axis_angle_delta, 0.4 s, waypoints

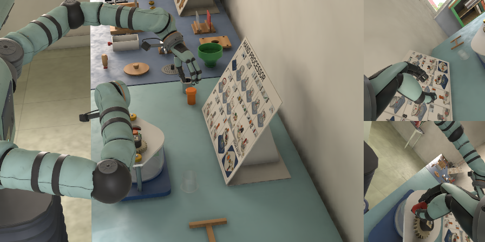R 363 48 184, 0 3 -100, -1 100 3, 15, tips 12 26 105, 20 52 105, 5 54 105. L 604 264 206, 14 -21 -97, -55 79 -26, 38, tips 13 -14 104, 20 -64 105, 5 -65 105. Base. Camera 419 -1298 1082, 8 83 -55, 99 -12 -4

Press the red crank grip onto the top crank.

right position: 0.0 0.0 0.0; gripper: 2.4; thumb: 0.0 -0.6 0.0; index: 0.0 0.6 0.0; middle: 0.0 0.6 0.0
left position: 0.0 0.0 0.0; gripper: 3.8; thumb: 0.1 0.0 0.0; index: 0.0 0.0 0.0
base: 0.0 0.0 0.0
